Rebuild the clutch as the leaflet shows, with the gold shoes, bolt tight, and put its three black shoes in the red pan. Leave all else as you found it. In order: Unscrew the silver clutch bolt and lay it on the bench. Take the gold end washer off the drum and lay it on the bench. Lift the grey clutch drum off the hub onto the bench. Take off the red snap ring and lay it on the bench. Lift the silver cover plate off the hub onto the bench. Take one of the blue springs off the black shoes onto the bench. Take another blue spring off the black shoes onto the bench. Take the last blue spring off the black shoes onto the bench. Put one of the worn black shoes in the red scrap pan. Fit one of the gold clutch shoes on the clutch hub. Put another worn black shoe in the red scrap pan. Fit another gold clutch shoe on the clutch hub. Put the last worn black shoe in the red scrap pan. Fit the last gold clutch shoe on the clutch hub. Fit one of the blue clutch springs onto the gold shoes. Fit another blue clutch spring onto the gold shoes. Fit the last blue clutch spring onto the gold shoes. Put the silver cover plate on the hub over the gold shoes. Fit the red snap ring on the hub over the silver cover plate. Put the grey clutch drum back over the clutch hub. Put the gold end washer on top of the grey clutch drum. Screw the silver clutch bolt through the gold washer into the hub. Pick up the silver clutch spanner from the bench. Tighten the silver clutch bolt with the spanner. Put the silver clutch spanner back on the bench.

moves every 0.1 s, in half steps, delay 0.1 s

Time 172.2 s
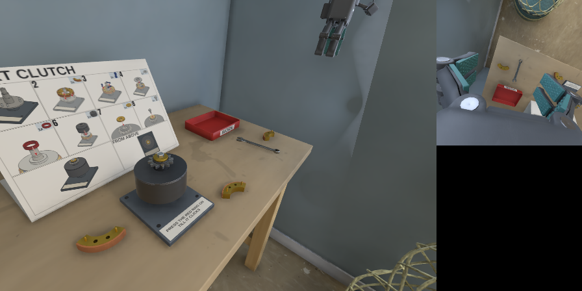C530 R586514419499600500445499417112e677384389

hold
B500500503
B500500512
B500500524
R497500497 B500500535
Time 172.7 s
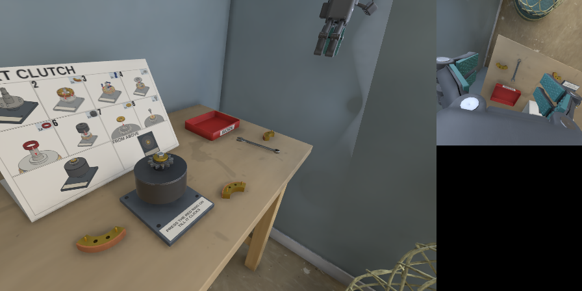C530 R584514418499600500446499416112e676384388

B500500546
R497500497 B500500556
B500500563
B500500569
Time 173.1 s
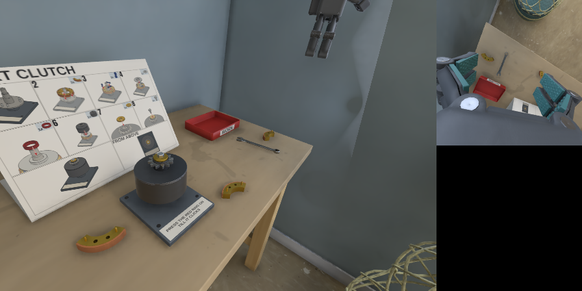C530 R569514402499600499458499409112e664384385

R500500497 B500500574
B500500578
B500500578
B500500577
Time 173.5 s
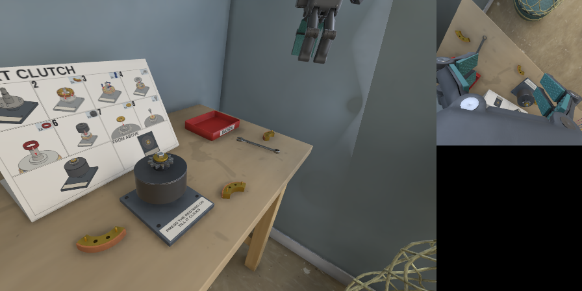C530 R550514372500600499478499402112e647384377

B500500574
B500500570
B500500563
B500500555
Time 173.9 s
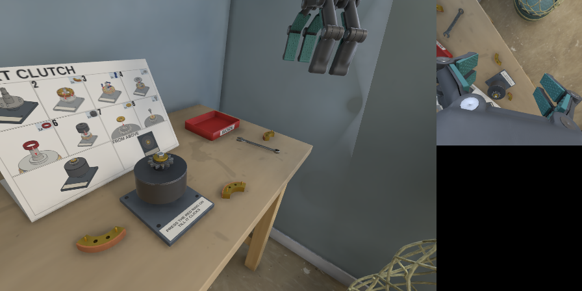C530 R538514334500600499503499400112e631384364

B500500545
R501498501 B500500534
B500500523
R500500503 B500500511
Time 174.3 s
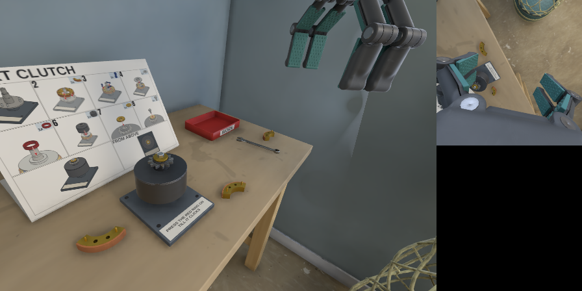C530 R535514315500600500515500401112e623384355

R502500504
hold
hold
hold
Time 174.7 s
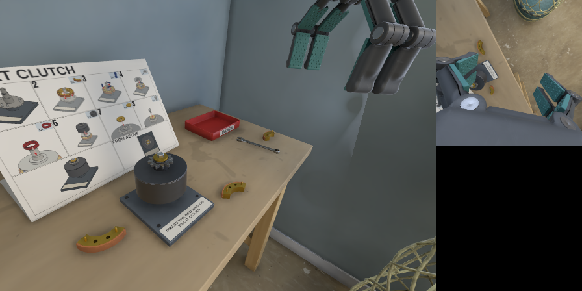C530 R535514314500600499517499401112e622384354

R485510505500516500460
R468522514500534500460
R447536522500554500460
R430546528500572500460
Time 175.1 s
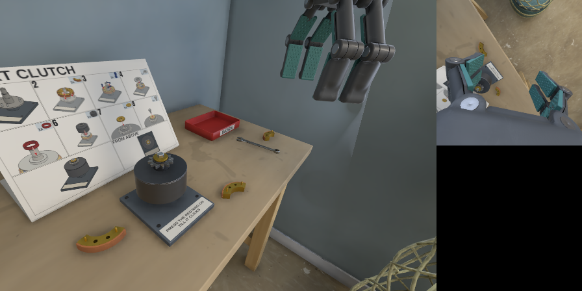C530 R530517316500600499499499400086e620385351

R422552532500582500471
R418554533501586501500
R417554535501588501500
R417556535501588501500
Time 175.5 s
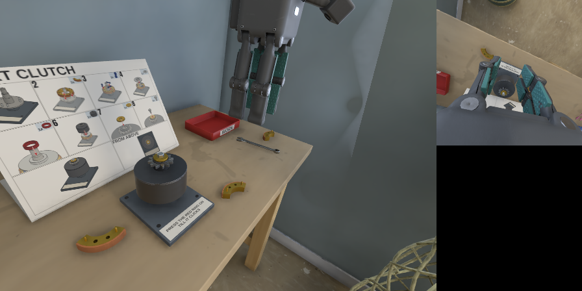C530 R513529323500600499441500419044e606392337

R415556536501588501500
R415556536501588501500
R417556535501588501500
R417556535501588501500
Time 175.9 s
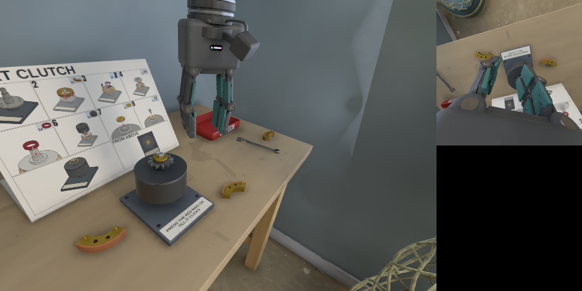C530 R495541331501600500404501472044e590406324

R421552533501584501500e432574470
R428548531500578503500
R444538525500560503500
R463526517501540501500
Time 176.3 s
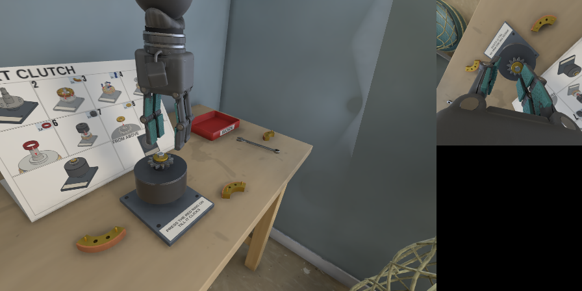C530 R478552338501600499405501532044e575422317

R482510508501520501500
hold
R501498499
hold
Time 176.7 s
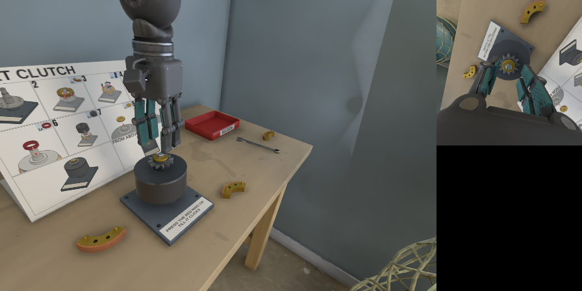C530 R475554340501600500410501544044e570428315

hold
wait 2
R501500499
R500500497
hold
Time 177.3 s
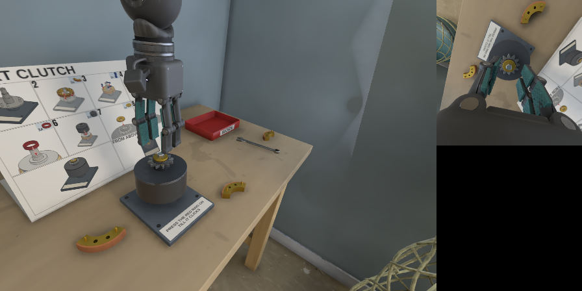C530 R475554340500600500410500544044e570427315

hold
hold
R502506507500484500482
R503514511500466500500
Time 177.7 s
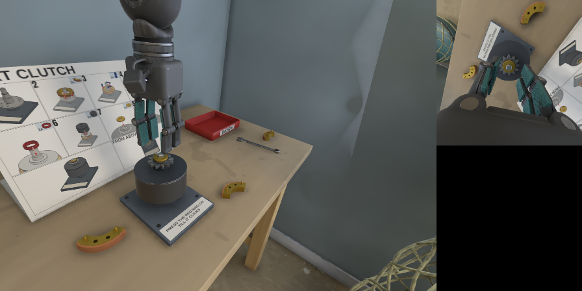C530 R475555339500600500409500542043e570428315

R503520514500460500500
R503522514500464500500
R502522507500478500500
R500520503500492500484
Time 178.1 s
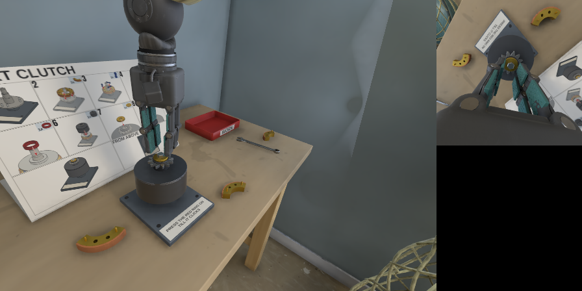C530 R475559342500600500401500517026e569427321

R501512499
hold
hold
hold
R500502500500502500497
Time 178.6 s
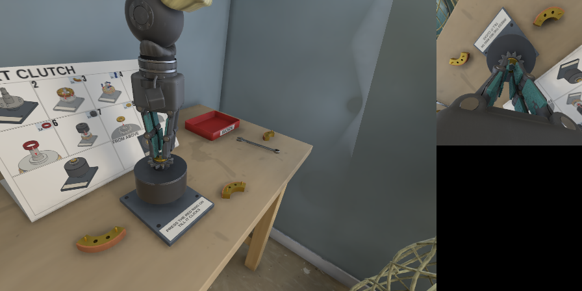C530 R475561342500600500401500515012e567428322

hold
hold
R494502497500452500500
R489502498500404500500
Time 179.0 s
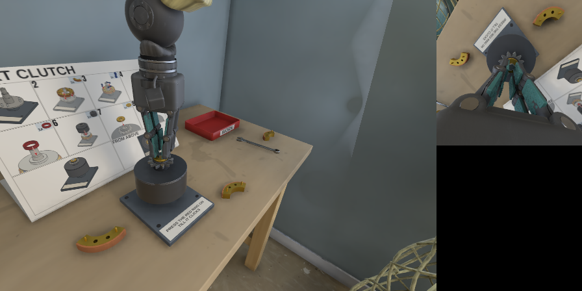C530 R475561342500600500401500515012e567428322

R488502495500386500500
R488502492497386500500
R490502491499384499500
R491502489499384499500
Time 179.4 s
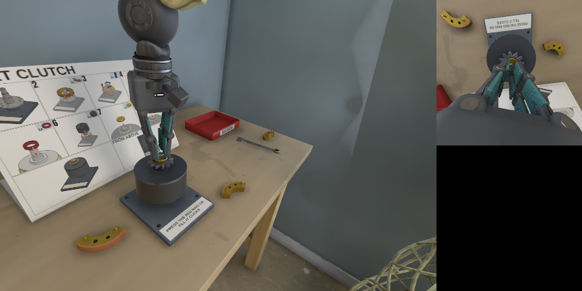C530 R473561342500600501413501451012e566426336

R495502487497386500500
R497502486497386500500
R499502486497384500500
R502502486497386500500
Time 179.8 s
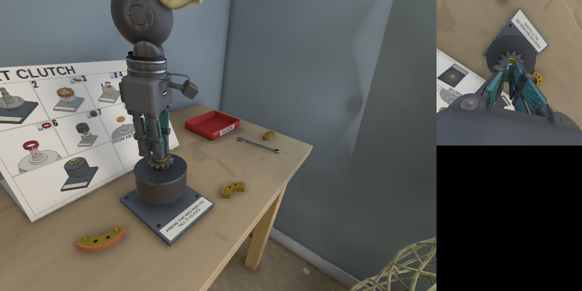C530 R472561340500600501479501402012e564427351

R505502488499386499500
R508502488499384499500
R509502490497384497500
R510502493497386497500
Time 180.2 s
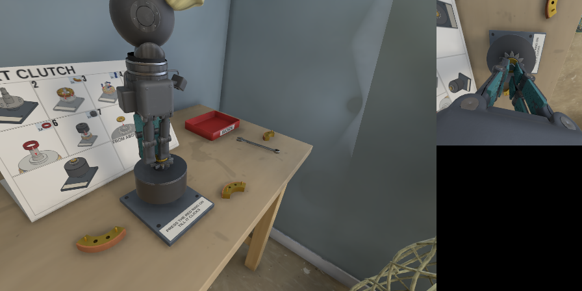C530 R473561337500600502569501427012e563429365

R513502495497386497500e496528584
R513502498497384497500
R513502501497384497500
R510502504497386500500
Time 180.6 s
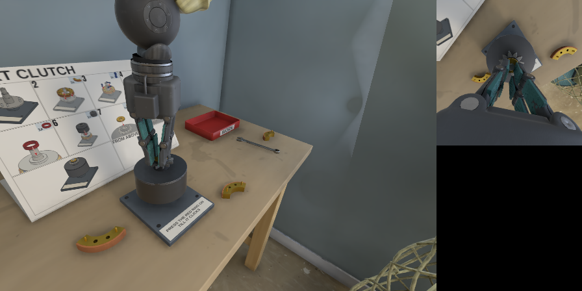C530 R475561336500600501600500504012e562434381

R509502505499384499500
R507502507499384499500
R505500510497388497500e500544568
R502500510499394499500e500544559
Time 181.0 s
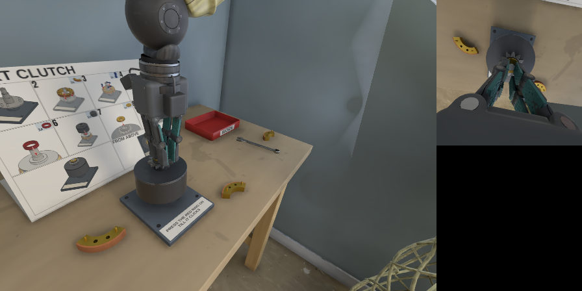C530 R477561337500600501570499571012e562440394

R500502506499430499500
R499502501
R499502499500494500500
hold
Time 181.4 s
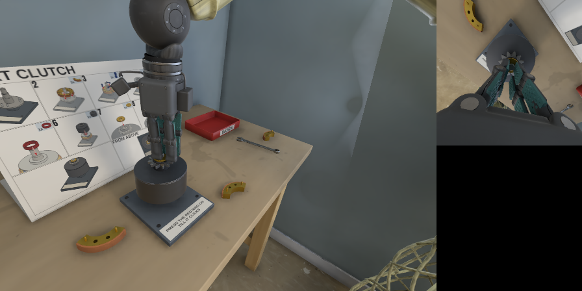C530 R478561339500600500516500599012e563446402

hold
R500500500
hold
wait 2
R499500499500500500513
